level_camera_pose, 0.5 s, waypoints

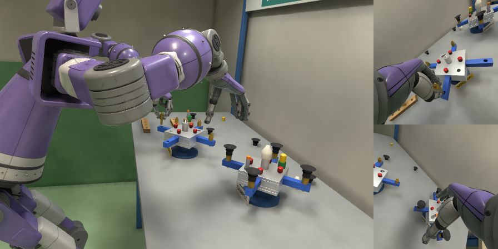R 121 217 758, 0 100 0, 84 0 54, 96, tips 15 -12 123, 21 106 124, 4 106 125, -13 107 122. L -84 330 1123, 1 100 -2, -100 1 -10, 9, tips 15 -32 124, 25 -56 126, 6 -56 125, -11 -43 56. Base. Camera 468, 2 31 95, 100 -6 0
R530554439500600500584500554096t500500500i500500500m500500500r500500500 L479582531501600498400501490009t500500500i500500500m500500500r500500500 B500500500

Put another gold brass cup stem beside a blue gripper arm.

L479583531506599492401505490000t503484495i497511496m500505498
